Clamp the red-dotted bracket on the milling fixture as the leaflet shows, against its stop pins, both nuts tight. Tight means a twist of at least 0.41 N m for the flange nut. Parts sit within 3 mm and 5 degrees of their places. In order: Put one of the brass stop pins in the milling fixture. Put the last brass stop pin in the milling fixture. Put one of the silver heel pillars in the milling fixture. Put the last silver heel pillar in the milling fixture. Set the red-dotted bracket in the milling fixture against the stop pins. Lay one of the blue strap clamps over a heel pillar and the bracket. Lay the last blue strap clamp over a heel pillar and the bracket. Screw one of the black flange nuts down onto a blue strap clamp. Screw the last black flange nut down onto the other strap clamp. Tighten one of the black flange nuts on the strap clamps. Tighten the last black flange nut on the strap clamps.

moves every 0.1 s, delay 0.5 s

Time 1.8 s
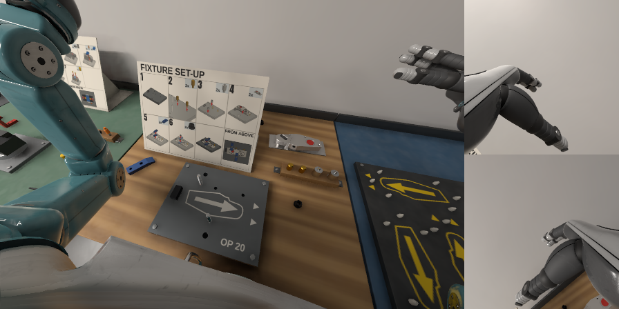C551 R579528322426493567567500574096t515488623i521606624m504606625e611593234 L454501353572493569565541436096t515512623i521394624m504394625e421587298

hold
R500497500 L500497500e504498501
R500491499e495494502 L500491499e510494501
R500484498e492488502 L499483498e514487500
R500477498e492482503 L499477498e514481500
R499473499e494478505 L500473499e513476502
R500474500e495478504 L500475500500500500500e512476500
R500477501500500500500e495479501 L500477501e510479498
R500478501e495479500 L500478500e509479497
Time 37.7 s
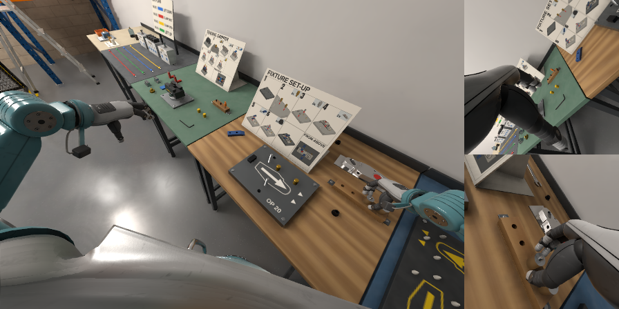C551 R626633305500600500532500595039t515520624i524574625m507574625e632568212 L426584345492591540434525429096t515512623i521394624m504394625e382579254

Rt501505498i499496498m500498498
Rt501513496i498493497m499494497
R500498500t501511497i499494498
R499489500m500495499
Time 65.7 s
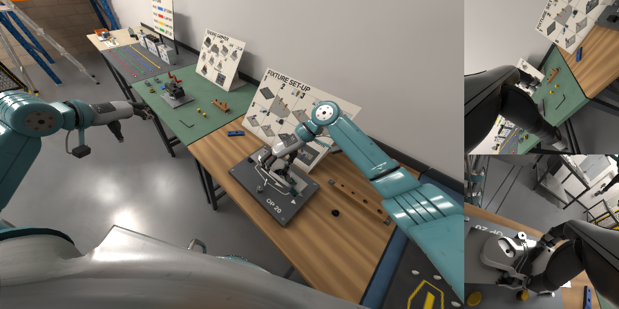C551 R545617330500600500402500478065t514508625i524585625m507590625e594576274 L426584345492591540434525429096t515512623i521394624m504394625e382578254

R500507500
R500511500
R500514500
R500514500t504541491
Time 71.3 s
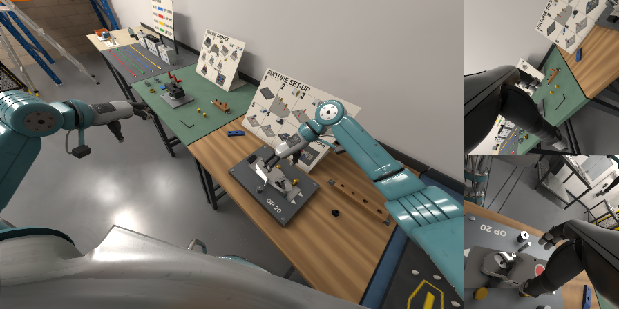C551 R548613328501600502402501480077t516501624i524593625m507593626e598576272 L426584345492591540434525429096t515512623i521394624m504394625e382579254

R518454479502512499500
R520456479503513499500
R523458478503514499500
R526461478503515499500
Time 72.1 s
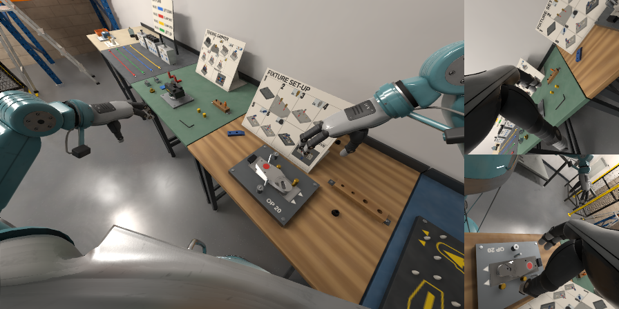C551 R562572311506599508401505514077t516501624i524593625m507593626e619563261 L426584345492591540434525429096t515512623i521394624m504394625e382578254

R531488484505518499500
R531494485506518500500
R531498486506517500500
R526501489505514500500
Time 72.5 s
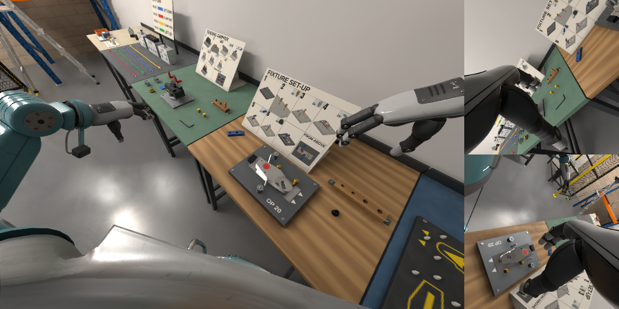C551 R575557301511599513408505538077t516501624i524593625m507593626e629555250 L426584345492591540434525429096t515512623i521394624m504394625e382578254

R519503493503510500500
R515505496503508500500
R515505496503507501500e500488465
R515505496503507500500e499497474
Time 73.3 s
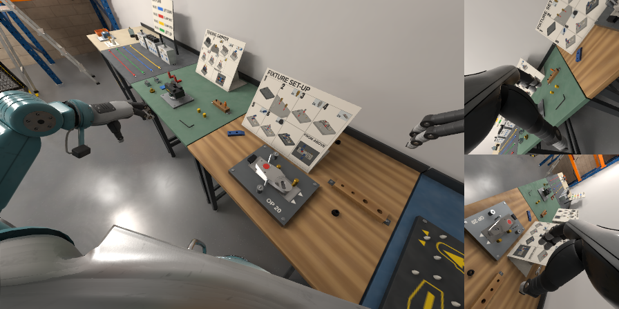C551 R598553291518596521433497574077t516501624i524593625m507593626e638546214 L426584345492591540434525429096t515512623i521394624m504394625e382578254

R529534500506514501500
R532541501506516501500
R533543502506516501500
R531540502506515500500
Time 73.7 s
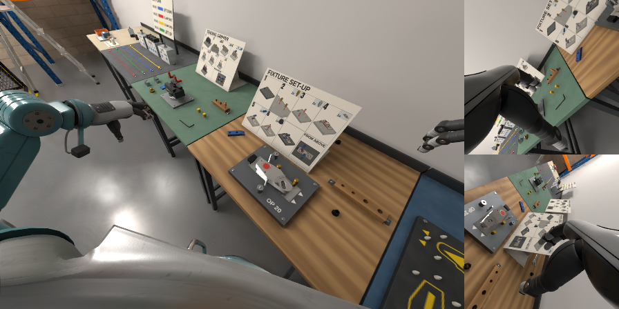C551 R605556290520595524442492581077t516501624i524593625m507593626e637554209 L426584345492591540434525429096t515512623i521394624m504394625e382578254

R527537502506513500500
R518525501504509500500
R507511501
R501502501
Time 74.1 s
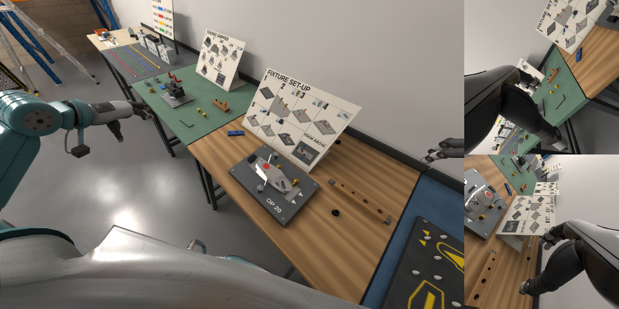C551 R617570290523593527460483590077t516501624i524593625m507593626e627577206 L426584345492591540434525429096t515512623i521394624m504394625e382578254

hold
hold
B500502498
B499506492
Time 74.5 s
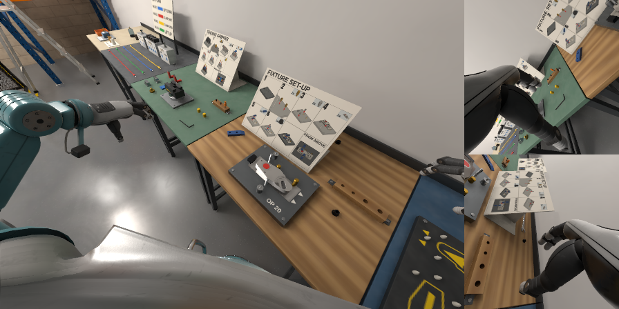C551 R628585291527592530477476594077t516501624i524593625m507593626e615590199 L426584345492591540434525429096t515512623i521394624m504394625e382578254

B498512485
B498517478
B497522472
B497528465
B496533459
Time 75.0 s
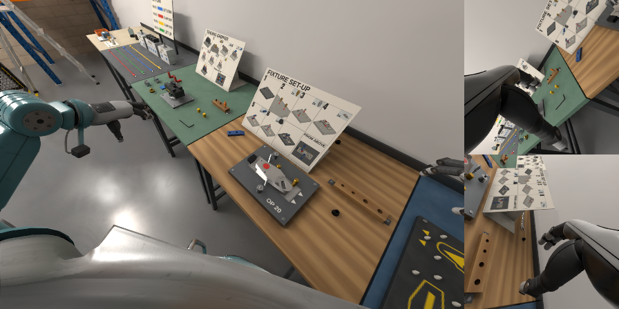C551 R628585291527591530478476594077t516501624i524593625m507593626e615591199 L426584345492591540434525429096t515512623i521394624m504394625e382578254

B496537453
B496541447
B495546442
R500500501500500500500 B495549437
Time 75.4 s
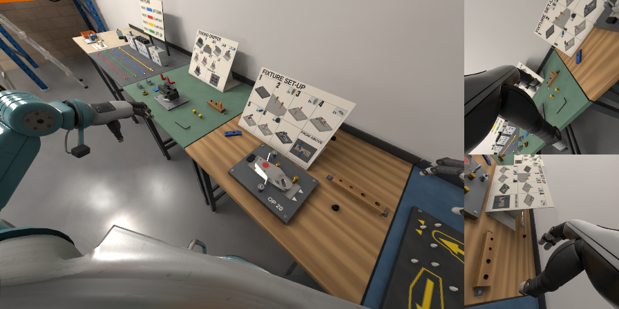C551 R628585291527591530478475594077t516501624i524593625m507593626e615591199 L426584345491591540434525429096t515512623i521394624m504394625e382578254

B495553433
B495556430
B495558427
B496560423
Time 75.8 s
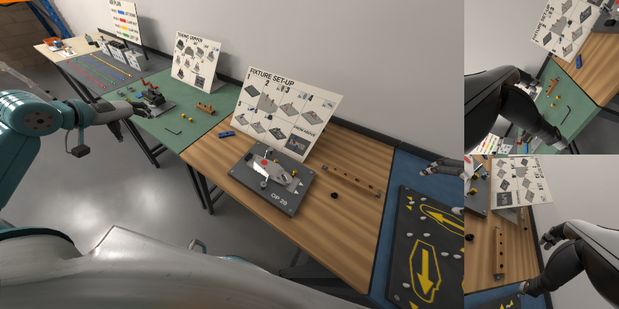C551 R628585291527591530478475594077t516501624i524593625m507593626e615591200 L426584345491591540434525429096t515512623i521394624m504394625e382578254

B496562421
B495563420
B495563419
B495564419
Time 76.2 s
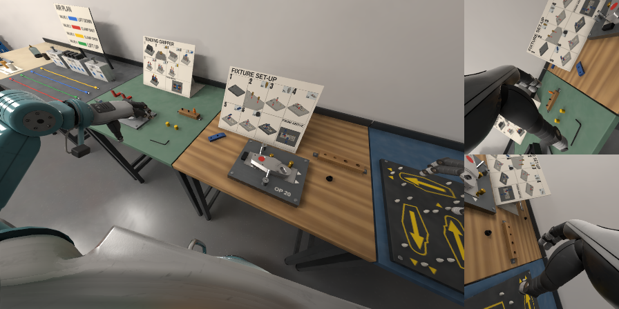C551 R629585291527591531478475594077t516501624i524593625m507593626e615591200 L426584345491591540434525429096t515512623i521394624m504394625e382578254

B495564419
B495563420
B495562422
B495560424
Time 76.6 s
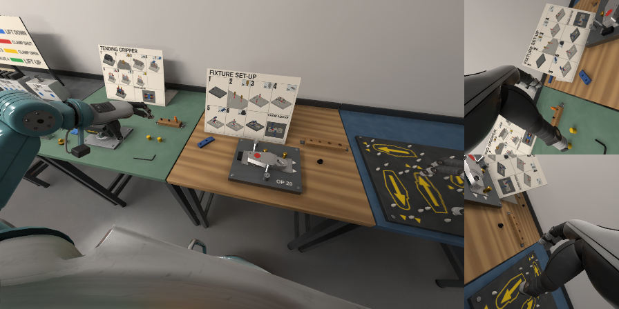C551 R629585291527591531478475594077t516501624i524593625m507593626e615591199 L426584345491591540434525429096t515512623i521394624m504394625e382578254

B495558426
B495555429
B496552433
B496549437
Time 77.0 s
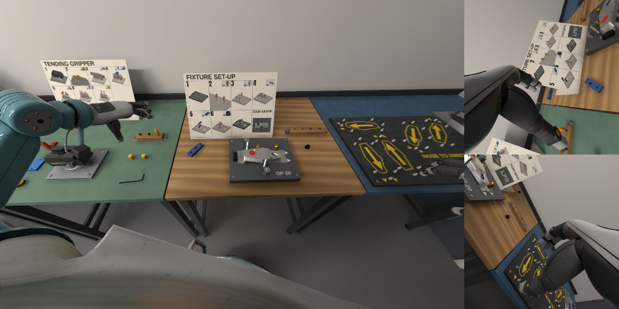C551 R629585291527591531478475594077t516501624i524593625m507593626e615591200 L426584345491591540434525429096t515512623i521394624m504394625e382578254

B495546442
B495542448
B496537453
B497532458
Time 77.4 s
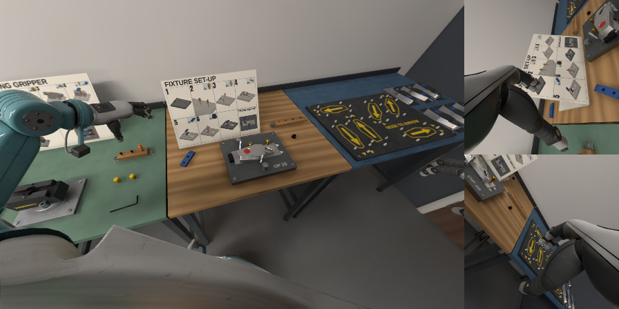C551 R629585291527591531478475594077t516501624i524593625m507593626e615591199 L426584345492591540434525429096t515512623i521394624m504394625e382578254

B497527465
B497522472
B497517478
B498512485
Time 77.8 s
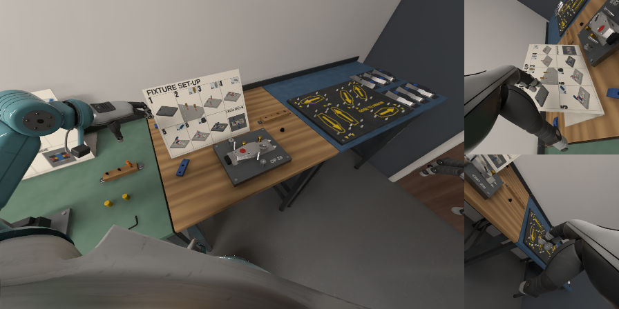C551 R629585291527591531478475594077t516501624i524593625m507593626e615591199 L426584345492591540434525429096t515512623i521394624m504394625e383578254

B499507492
hold
hold
hold
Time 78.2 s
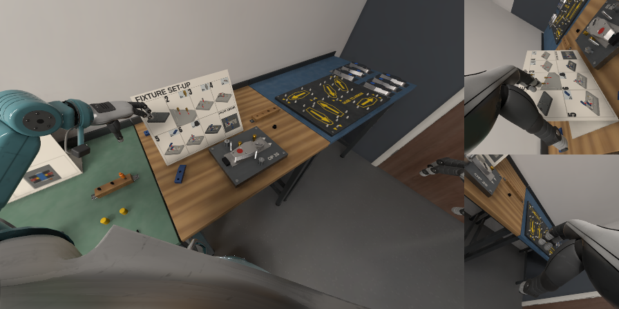C551 R629585291527591530478475594077t516501624i524593625m507593626e615591199 L426584345492591540434525429096t515512623i521394624m504394625e383578254

hold
hold
hold
Li501500500
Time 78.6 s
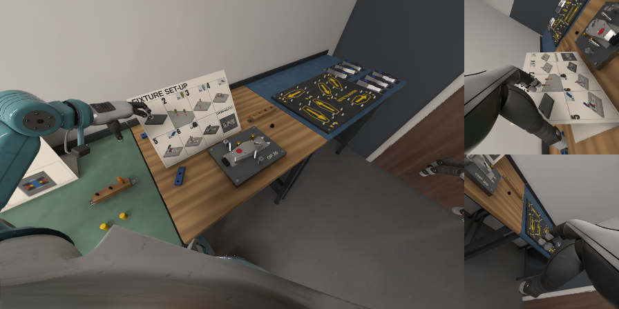C551 R629585291527591530478475594077t516501624i524593625m507593626e615591199 L426584345492591540434525429096t515512623i521394624m504394625e383578254

Li502500500m501500500
Lm502500500
Li502500500
hold
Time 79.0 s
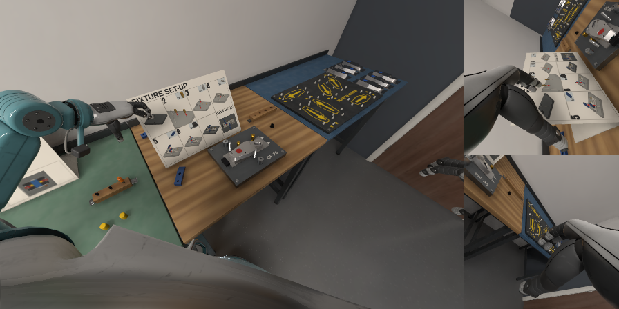C551 R629585291527591530478475594077t516501624i524593625m507593626e615591199 L426584345492591540434525429096t515512623i522395624m504394625e382578254

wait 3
L503502515499504501500t500496501i500508501m500505500
L506504530499508502500t500490501i500513501m500511500
L507505541499511503500t500489501i500514500m500512500
L508506544499512504500t500487500i500511500m500512500
L509508540498514505500t500488500i500512500m500512500e500467541
L510513532498515505500t500488500i500513500m500512500e510489536
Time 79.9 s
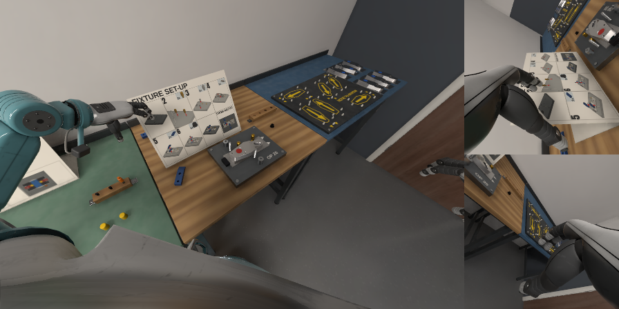C551 R629585291527591530478475594077t516501624i524593625m507593626e615591199 L426584345492591540434525430096t515512623i524395624m506394625e382578254

L513517519498517504500t500488500i500506500m500512500e516507529
L516521506497518504500t500491500i500505500m501505500
L517526493496518505500t500497500m501505500
L517530482495517505500t500497500m500503500
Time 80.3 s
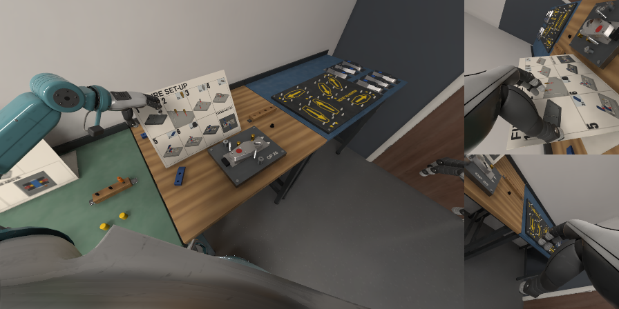C551 R629585291527591530478475594077t516501624i524593625m507593626e615591199 L430587362493592538422519441072t515498624i524412625m506409625e379565269

L516534473494515504500t500496499i500503499m500504499
L515535467493513502500t500501500i500501500m500501500
L512535464492511502500t499500500i500499500
L511535463492510501500t500501500
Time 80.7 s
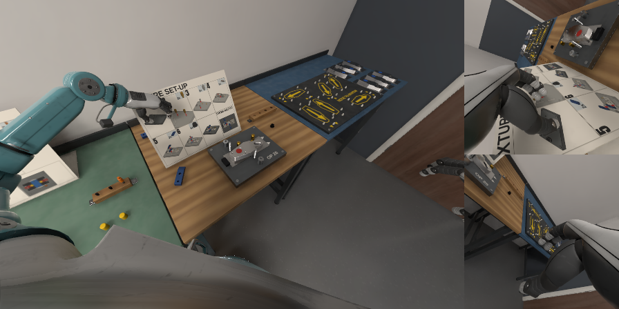C551 R629585291527591530478475594077t516501624i524593625m507593626e615591199 L436595368496593535408511462048t515485624i524422625m506421625e384565281

L511535462492509501500t500499500
L510535463492508501500
L508533468493507500500
L507530475494506500500
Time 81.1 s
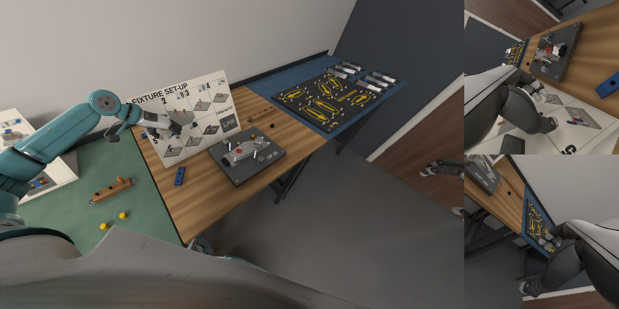C551 R629585291527591530478475594077t516501624i524593625m507593626e615591199 L442610356498596527402503482044t515483624i524425625m507424625e386569280

L504520485
L502508494499502500500
hold
hold
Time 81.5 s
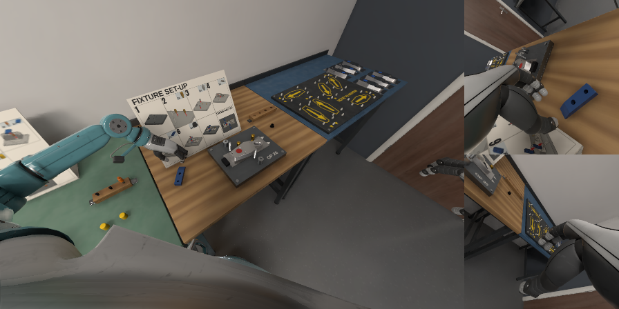C551 R629585291527591530478475594077t516501624i524593625m507593626e615591199 L447625340500599516400500495044t515483624i524423625m507423625e384572275

L499503502496499500500
L500506502492499500500
L501511502492500500500
L501516502493500501500
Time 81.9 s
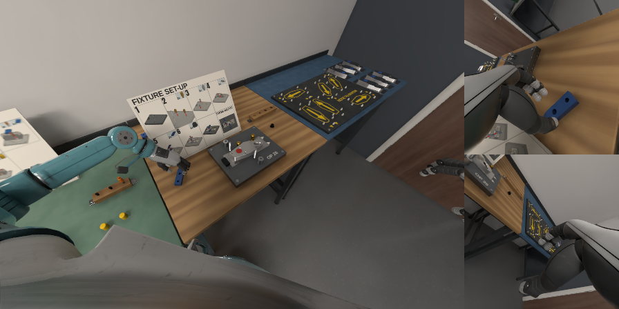C551 R629585291527591530478475594077t516501624i524593625m507593626e615591199 L449632334501599512400501500044t515482624i524423625m507423625e385575273

L500518501
L500515500
L500509500500500500500
hold
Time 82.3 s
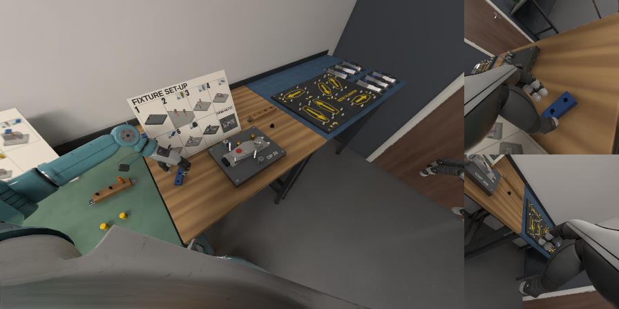C551 R629585291527591530478475594077t516501624i524593625m507593626e615591199 L449634334501600505400501499044t515482624i524423625m507423625e387576275

hold
Lt500497500i500503500m500503500
Lt500492500i500508500m500508500
Lt500489500i500512500m500512500
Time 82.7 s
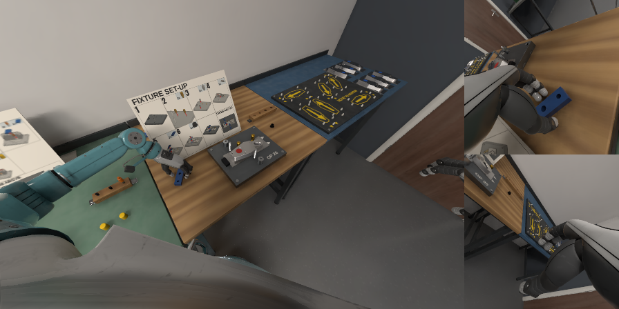C551 R629585291527591530478475594077t516501624i524593625m507593626e615591199 L449640334500600500400500499044t515482624i524423625m507423625e391580277

Lt500489500i500511500m500511500
Lt500496499i499502499m500502499
Lt501489497i499504499m499504498
Lt502480493i499508497m499508495
Lt502480493i499509497m499510496
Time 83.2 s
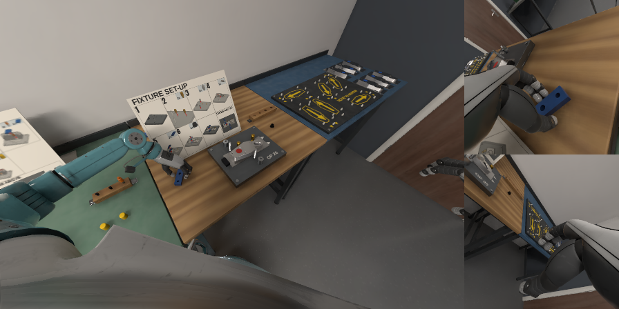C551 R629585291527591530478475594077t516501624i524593625m507593626e615591199 L449641335500600500400500499034t515478624i524429625m507429625e391581277

L500498500t502479494i499512497m500512496
L502489500t502480494
L505480501502499499500
L515478503507496497500i498510497m499511496
L525480505512494496500
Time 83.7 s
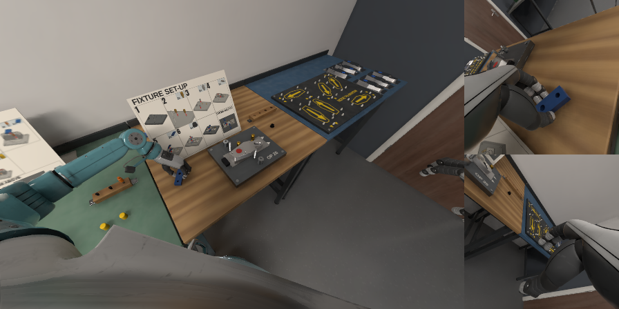C551 R629585291527591530478475594077t516501624i524593625m507593626e615591199 L449641334500600500400500499023t515471624i524433625m506433625e391581277

L531483505515493495500
L533484506516493494500
L537485506514492493500
L542486508513491492500
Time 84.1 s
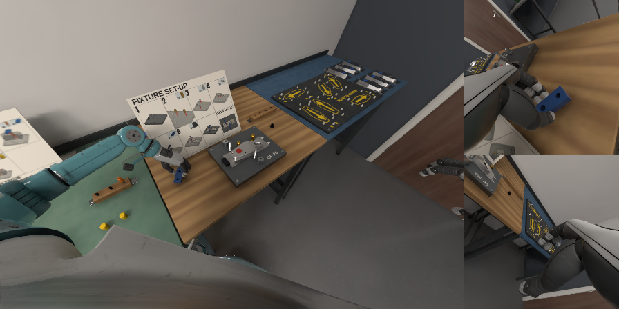C551 R629585291527591530478475594077t516501624i524593625m507593626e615591199 L450635335501600503400501498023t515472624i524434625m507434625e390579277

L546487509510491491500
L548488511506491491500
L548489512502491491500
L549490512499491491500
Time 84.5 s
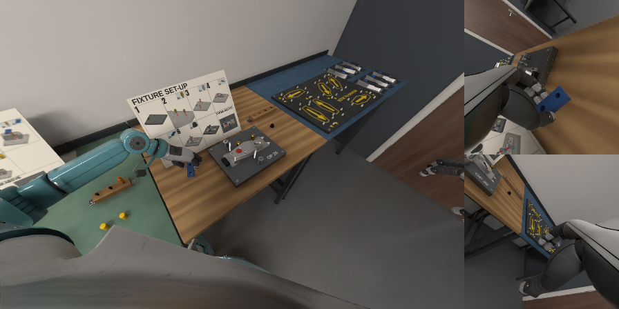C551 R629585291527591530478475594077t516501624i524593625m507593626e615591199 L464628338507597524401510488023t515472624i523434625m506434625e389581274

L549491512496491493500
L549491512493491496500
L548491513489491499500t501479493m500510496e558511522
L545491513487491502500
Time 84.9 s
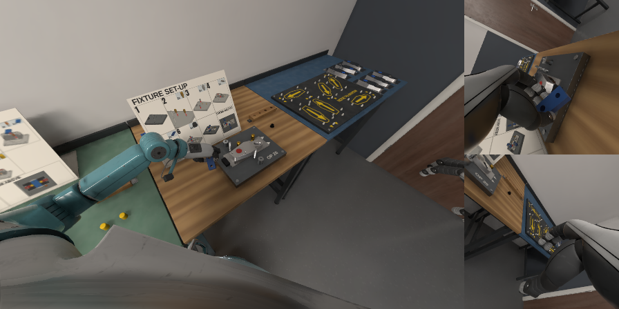C551 R629585291527591530478475594077t516501624i524593625m507593626e615591199 L484623343514592537406524477023t516472624i523434625m506435625e399592274

L540492511486492504500
L535493510486493506500
L532494509486493507500e540481528
L529496508488494507500e532477528
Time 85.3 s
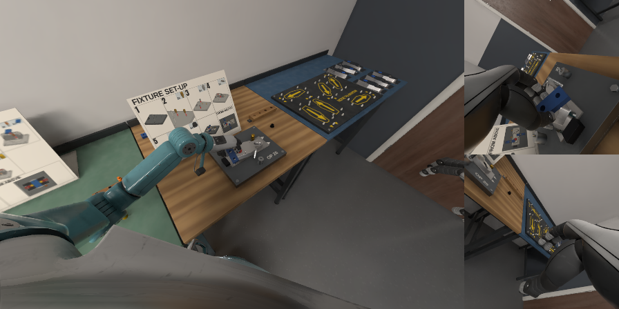C551 R629585291527591530478475594077t516501624i524593625m507593626e615591199 L505620349517593532412529462023t516472624i523434625m506435625e420601280

L521501506491496505500e520479522
L514505504494497503500e510485514
L507504502e504492507
hold
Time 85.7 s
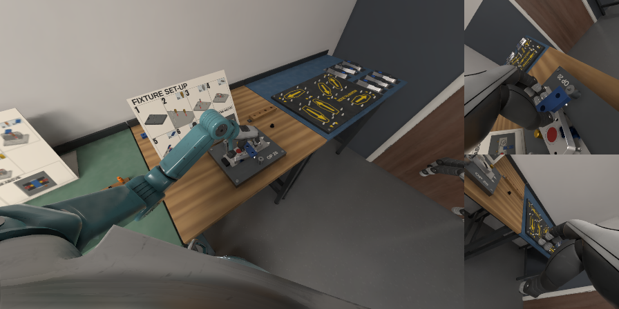C551 R629585291527591530478475594077t516501624i524593625m507593626e615591199 L522617353507599512416513447023t515472624i523434625m507434625e443600292

hold
L499499500500500500500
hold
L500500500
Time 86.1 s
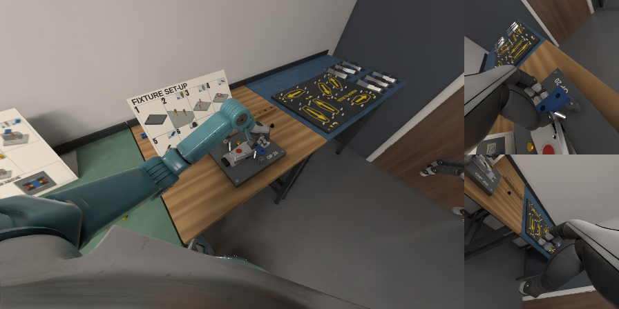C551 R629585291527591530478475594077t516501624i524593625m507593626e615591199 L530618355500600500419500441023t515472624i523434625m507434625e453591301

L500503500
L500506500499501500500e495498502
L500506500e494496504
L499503500e494497504
L499502499e496499501
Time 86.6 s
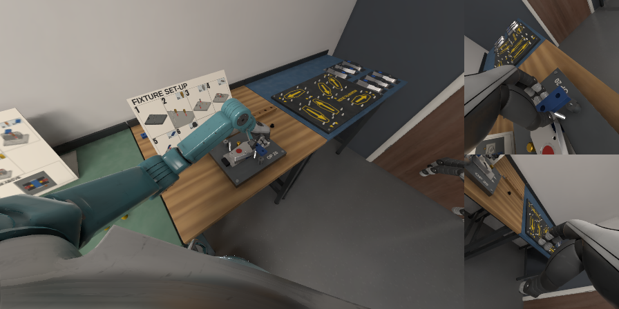C551 R629585291527591530478475594077t516501624i524593625m507593626e615591199 L530618355500600500419500441023t515472624i523434625m507434625e453590302

L500502500
hold
L501501500
L500501500
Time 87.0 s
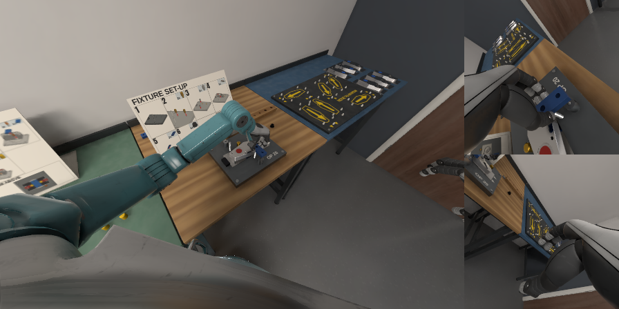C551 R629585291527591530478475594077t516501624i524593625m507593626e615591199 L530621355500600499419499442023t515472624i523434625m507434625e452590303

hold
hold
hold
L500500500
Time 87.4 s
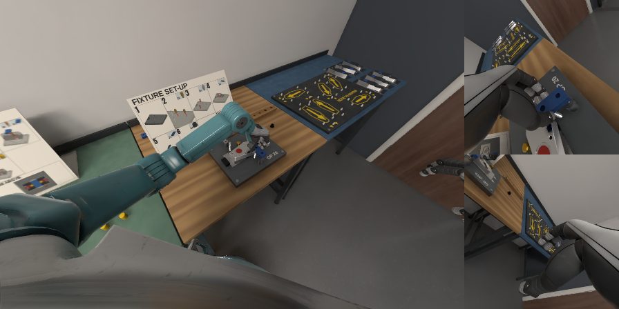C551 R629585291527591530478475594077t516501624i524593625m507593626e615591199 L530622355500600499419499442023t515472624i523434625m507434625e451589303

L500502500
L500504500
L500505500
L500505500
L500504500
L500504500
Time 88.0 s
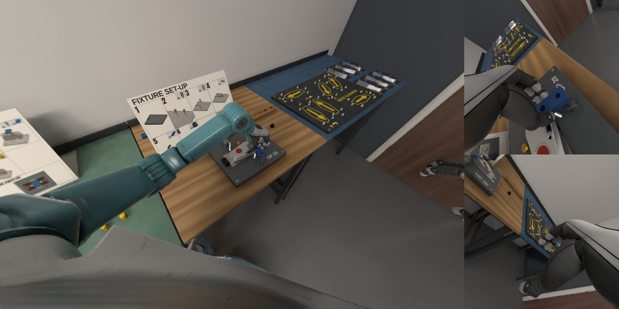C551 R629585291527591530478475594077t516501624i524593625m507593626e615591199 L530622355500600499419499442023t515472624i523434625m507434625e451590303

L500503500t500479493i499510497
L500503499
L500503499
L500503500
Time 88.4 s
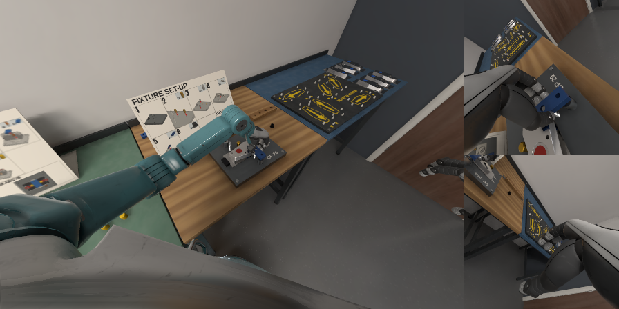C551 R629585291527591530478475594077t516501624i524593625m507593626e615591199 L530624355500600499419499442023t515472624i523434625m507434625e451590302

L500503500
L500502500
L500501500
hold
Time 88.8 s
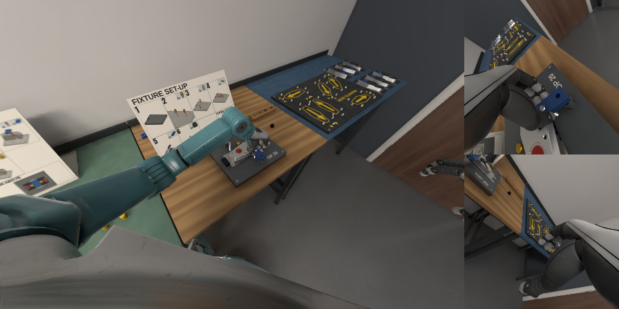C551 R629585291527591530478475594077t516501624i524593625m507593626e615591199 L530626355500600499419499442023t514472624i524434625m507434625e451591302

hold
Lt501489497i499505498m499505498
Lt501500500i500500501m500501500
Lt500501500i500499500m500499500
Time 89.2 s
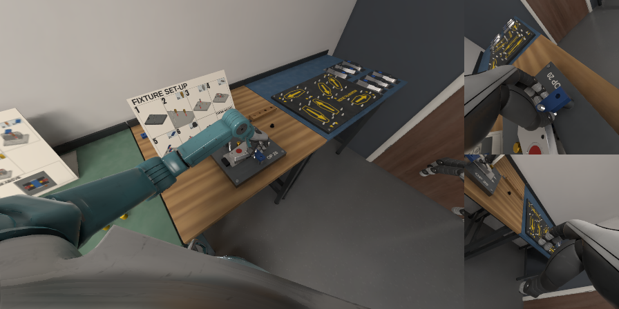C551 R629585291527591530478475594077t516501624i524593625m507593626e615591199 L530628355500600499419499442023t514472624i524434625m507434625e452591301

Lt500501500i500499500m500499500
L499501500t500501500i500498500m500498500
Lt500502500i500497500m500497500
Lt500506500i500494500m500493500
Lm500495500
Lt501504500
hold
L500495500
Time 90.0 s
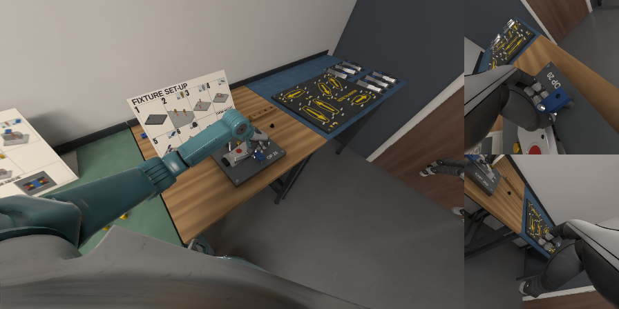C551 R629585291527591530478475594077t516501624i524593625m507593626e615591199 L530628355500600499419499442028t514474624i524432626m507431625e452591302

L500486500
L500478500
L500474500
L500479500
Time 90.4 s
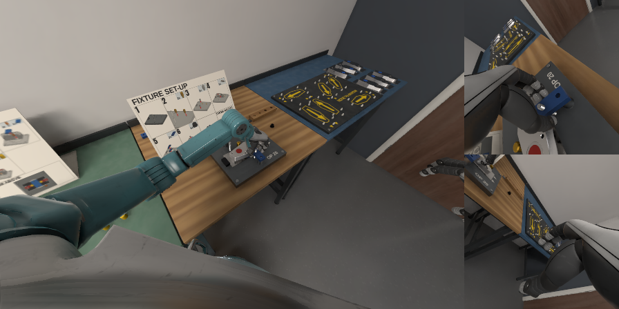C551 R629585291527591530478475594077t516501624i524593625m507593626e615591199 L530628355500600499419499442038t515480624i524426625m507426625e451591301

L500490500
hold
hold
hold
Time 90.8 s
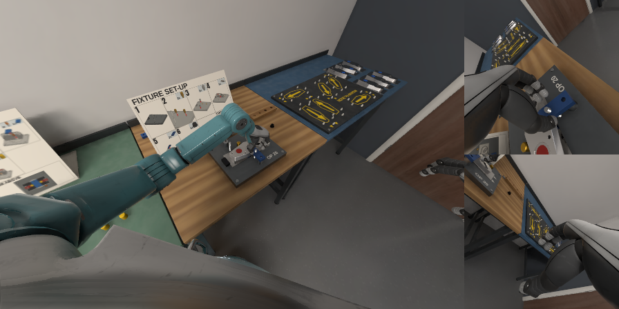C551 R629585291527591530478475594077t516501624i524593625m507593626e615591199 L530621355500600499419499442039t515480624i524426625m507426625e451590303

Lt500501500i500498500m500501499
Lt500508502i499490502m499510495
Lt500519502i496479502m498522480
Lt500527500i495475499m499528461
Lt500524497i494480496m501519457
Li495489496m501507472
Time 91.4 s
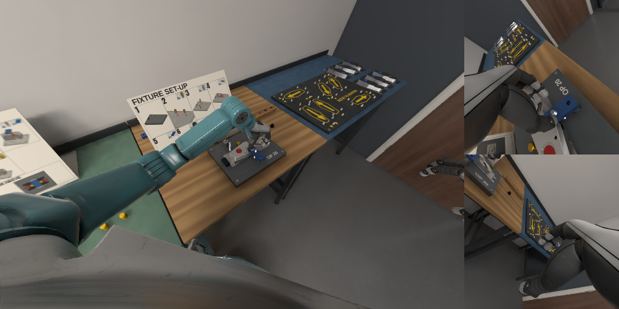C551 R629585291527591530478475594077t516501624i524593625m507593626e615591199 L529617355500600499419499442039t515480624i524426625m507426625e452588304

hold
Lm500500497
hold
L492498498501499499500t500495501i499505500m500500499
